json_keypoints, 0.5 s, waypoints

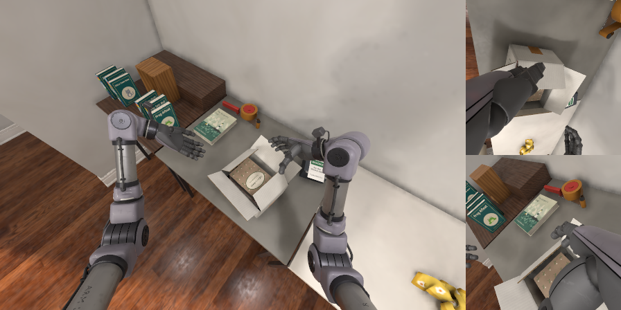R 528 -135 336, -25 80 -54, 90 -1 -43, 96, tips 16 -38 107, 29 132 104, 5 133 105, -19 133 102, -45 125 82. L 612 113 373, 7 -99 15, -1 15 99, 30, tips 56 -104 74, 30 -143 97, 5 -154 102, -20 -144 98, -44 -123 85. Base. Head 0 58. Camera 229 -1 837, 53 0 -85, 0 -100 0
{"right": {"points": [558.4, -231.4, 401.1, 476.1, -134.2, 361.6, 580.6, -135.4, 311.3], "thumb": [15.6, -37.5, 106.7], "index": [29.1, 132.4, 104.2], "middle": [5.0, 133.2, 105.2], "ring": [-19.0, 133.1, 101.9], "little": [-45.0, 125.1, 81.6]}, "left": {"points": [603.8, 231.3, 355.4, 612.1, 116.5, 397.4, 612.6, 109.3, 348.3], "thumb": [55.6, -103.7, 74.2], "index": [30.3, -142.9, 96.8], "middle": [5.0, -153.7, 102.0], "ring": [-20.1, -144.3, 97.8], "little": [-44.5, -122.9, 84.7]}, "base": [0.0, 0.0, 0.000], "head": [0.000, 1.012]}

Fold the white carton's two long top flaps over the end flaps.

{"right": {"points": [558.4, -230.6, 401.1, 476.4, -133.2, 361.7, 580.9, -134.6, 311.5], "thumb": [15.4, -37.8, 107.2], "index": [29.0, 132.4, 104.1], "middle": [5.0, 133.0, 105.0], "ring": [-19.0, 133.1, 101.8], "little": [-45.1, 125.3, 81.6]}, "left": {"points": [604.4, 232.2, 355.6, 612.6, 117.4, 397.6, 613.0, 110.2, 348.5], "index": [30.3, -143.2, 96.3], "ring": [-20.1, -144.8, 97.5], "little": [-44.2, -123.9, 84.0]}, "base": [14.8, -86.9, 0.191], "head": [0.003, 1.013]}
